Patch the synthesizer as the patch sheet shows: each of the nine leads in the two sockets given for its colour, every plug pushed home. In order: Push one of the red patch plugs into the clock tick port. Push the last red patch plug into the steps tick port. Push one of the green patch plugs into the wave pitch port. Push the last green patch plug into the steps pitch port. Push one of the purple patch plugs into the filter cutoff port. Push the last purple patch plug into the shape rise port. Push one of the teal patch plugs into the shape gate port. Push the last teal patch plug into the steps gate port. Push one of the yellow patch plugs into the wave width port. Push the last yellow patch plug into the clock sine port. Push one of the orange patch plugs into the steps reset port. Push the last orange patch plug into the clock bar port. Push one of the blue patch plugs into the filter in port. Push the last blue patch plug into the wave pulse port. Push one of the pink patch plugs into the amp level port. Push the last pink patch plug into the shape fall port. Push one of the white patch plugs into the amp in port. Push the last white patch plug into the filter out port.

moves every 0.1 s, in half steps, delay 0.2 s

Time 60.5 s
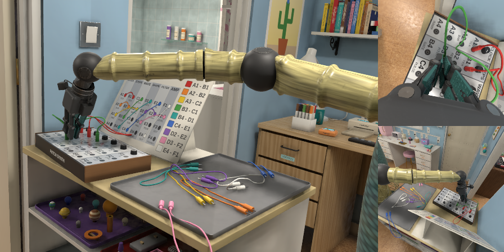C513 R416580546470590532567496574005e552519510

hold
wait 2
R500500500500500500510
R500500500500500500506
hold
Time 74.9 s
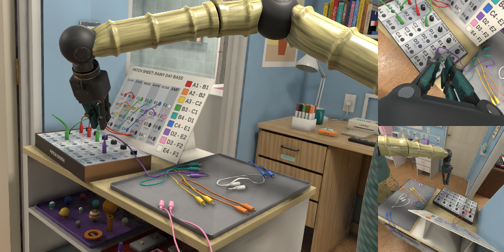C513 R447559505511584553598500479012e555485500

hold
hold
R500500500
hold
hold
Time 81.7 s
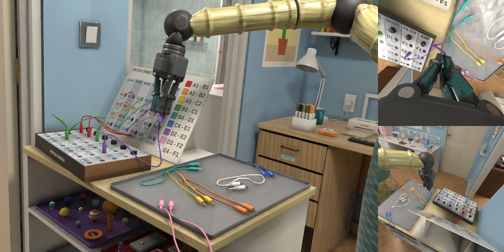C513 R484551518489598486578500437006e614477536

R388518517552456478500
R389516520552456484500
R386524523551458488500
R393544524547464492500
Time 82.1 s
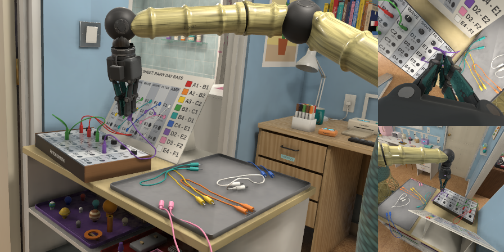C513 R460554522509597522594499466006e577486522

R408562522538470495500
R438576515525480500500
R466574506514490503500
R484558502
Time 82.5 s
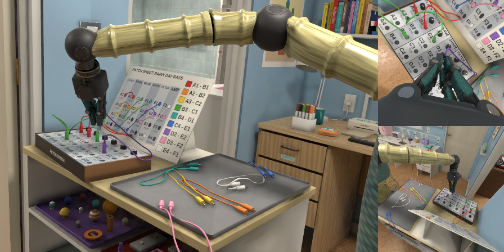C513 R439564527507587550599498489006e555492504

R493536499
R497516497
hold
R500500500
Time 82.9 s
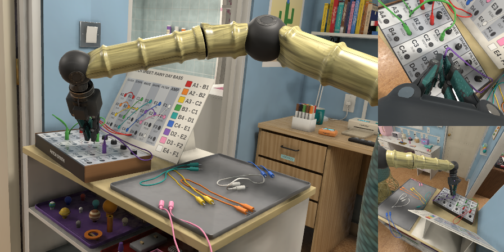C513 R436575528505585553600500491006e550499502

hold
hold
hold
R501500501
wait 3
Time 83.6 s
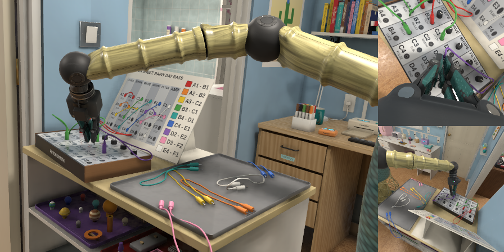C513 R436575528505585553600500491006e550499503

hold
R503502500
R503506500
R503510500
R500512500
R500512500
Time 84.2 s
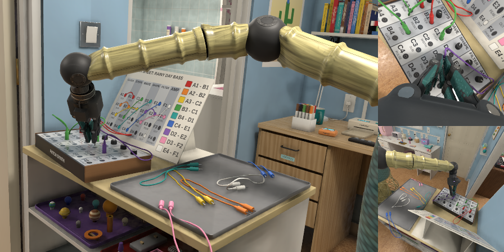C513 R437576528504585553600500491006e551499503

R499510499
R500512500
R500514500499498499500
R500516500
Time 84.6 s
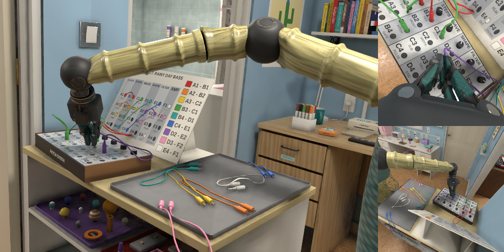C513 R437578528505584554600500491006e550500503

R500516500
R500520500
R500524500
R500526500
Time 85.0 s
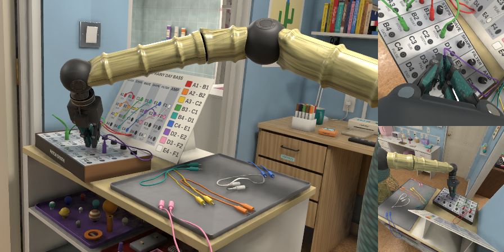C513 R437579528504584554600500492006e550501503

R500524500
R500528500
R500534500
R500538500
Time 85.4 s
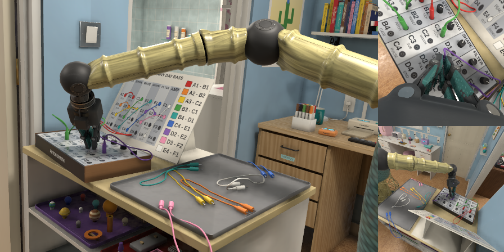C513 R437581528504583555600500492006e550502503

R499504501497500500500
R499504501496500499500
hold
hold
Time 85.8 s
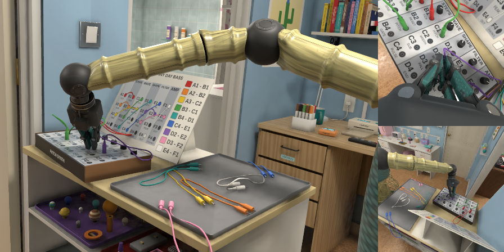C513 R437581528504583556600500492006e550501502

R500504500497500500500
hold
R500500500500500500500
hold
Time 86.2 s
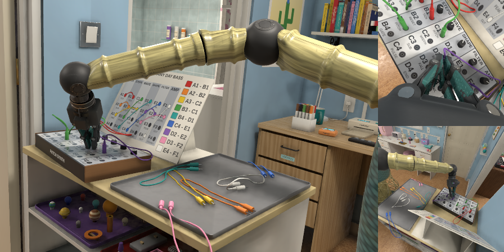C513 R437581528505583555600500492006e550501503

hold
hold
R500500500500500500510
R500500500500500500506
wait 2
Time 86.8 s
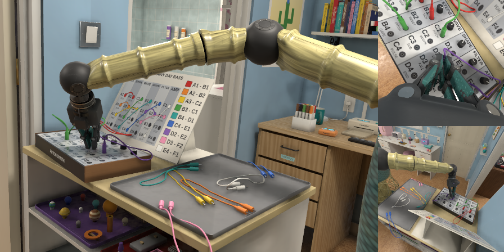C513 R437581528505583555600500492007e550501503

R500496497
R498474482496500499500
R497448463
R498424451
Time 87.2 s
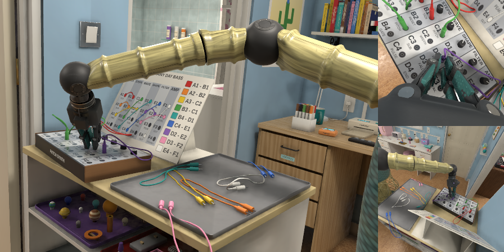C513 R437581528505583555600500492012e550501503

R502414446
R512418456
R519434471
R517462486
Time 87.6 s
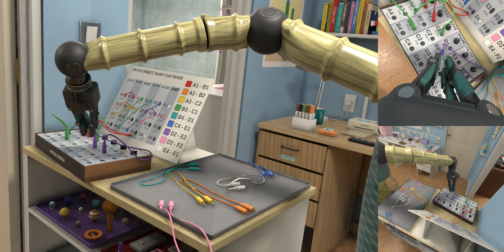C513 R437566518505584553600499492012e551493500

hold
hold
hold
R511494503494514500510
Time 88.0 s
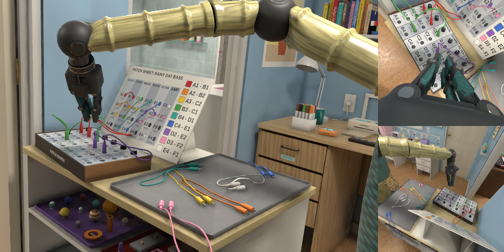C513 R440557514505584553600499492012e553486499

R524490504489530503500
R531496508483546506500
R535506509479560507500
R533510510477568509500
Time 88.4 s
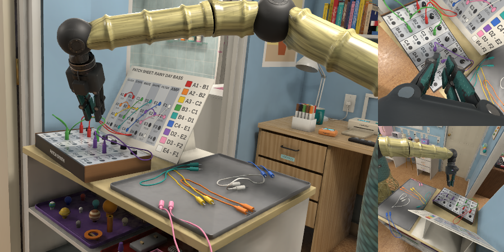C513 R442556515510587549598500481023e554487500

R530510512478570512500
R530510515480568514500
R528510517482570519500
R529510519485570521500
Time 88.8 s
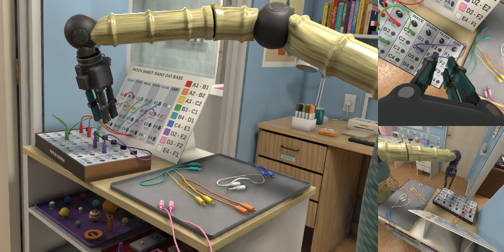C513 R450558517521595524575500433022e558492508

R530510518488570521500
R531508517489568523500
R531506517493568524500
R536506518497570525500
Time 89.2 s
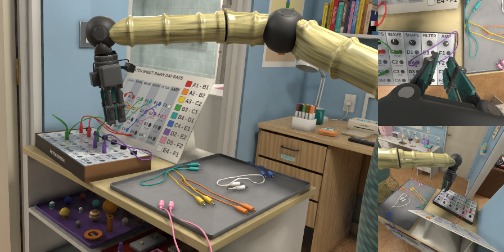C513 R455560521515599506537500407022e566493516

R538508518500570525500
R540508516505570527500
R540508514507574527500
R541506512510574524500
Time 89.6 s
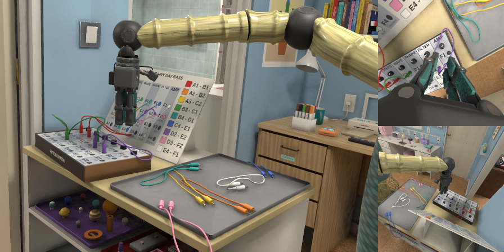C513 R462562525498600501487501401022e582489527

R544508509514574522500
R544510507517574520500
R545508505519574518500
R542508502521574515500
